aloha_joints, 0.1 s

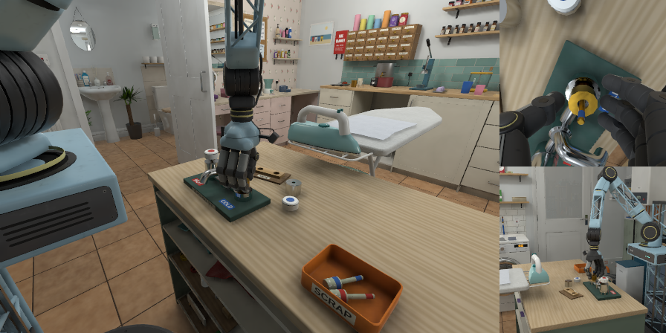R joints 38 37 47 135 -58 31 -146, 506 20 80, 0 0 -100, -93 -37 0, 48, tips 0 -37 176, 30 34 178, 0 34 178, -30 34 178. Torso joints 476. Camera 129 -455 386, 59 70 -40, 76 -65 -1
[0.667, 0.641, 0.825, 2.361, -1.009, 0.548, -2.541, 0.31, 0.000, -0.037, 0.176, 0.030, 0.034, 0.178, 0.000, 0.034, 0.178, -0.030, 0.034, 0.178, 0.476]

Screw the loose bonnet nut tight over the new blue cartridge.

[0.670, 0.646, 0.832, 2.359, -1.015, 0.553, -2.569, 0.27, 0.000, -0.033, 0.176, 0.030, 0.030, 0.178, 0.000, 0.029, 0.178, -0.030, 0.028, 0.178, 0.476]
